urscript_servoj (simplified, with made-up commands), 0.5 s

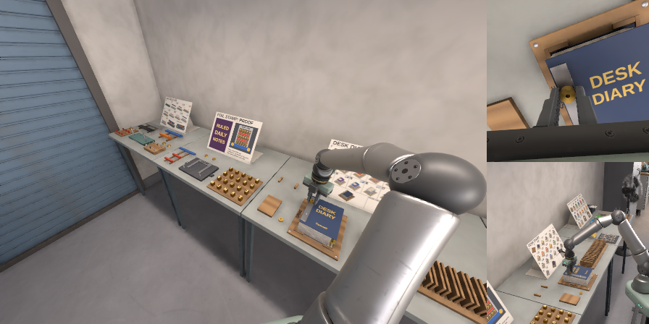R joints 62 32 44 100 -26 58 -130, 484 -254 94, 0 0 -100, -85 -52 0, 20. Torso joints 474. Base. Head -9 34. Camera 20 136 654, 82 -12 -56, -15 -99 0
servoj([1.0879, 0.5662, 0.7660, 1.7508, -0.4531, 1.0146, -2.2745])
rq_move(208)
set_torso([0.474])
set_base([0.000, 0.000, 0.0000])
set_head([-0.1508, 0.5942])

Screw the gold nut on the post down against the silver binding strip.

servoj([0.9173, 0.4986, 0.5242, 1.7532, -0.2992, 0.9698, -1.3581])
rq_move(228)
